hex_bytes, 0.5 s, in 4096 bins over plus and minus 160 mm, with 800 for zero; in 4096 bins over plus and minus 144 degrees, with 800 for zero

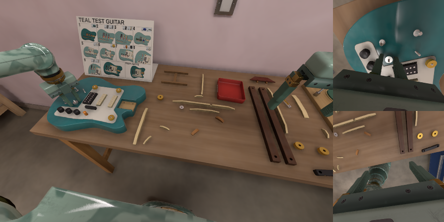R 317 237 197, 0 100 0, 98 0 -17, 110. L -418 436 398, -1 100 -1, 62 1 79, 28. Base. Head 10 52. Camera 1357, 0 79 62, 100 0 0

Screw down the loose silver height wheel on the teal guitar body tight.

8008008008008008000008008048038027FC58DBFA800800800800800
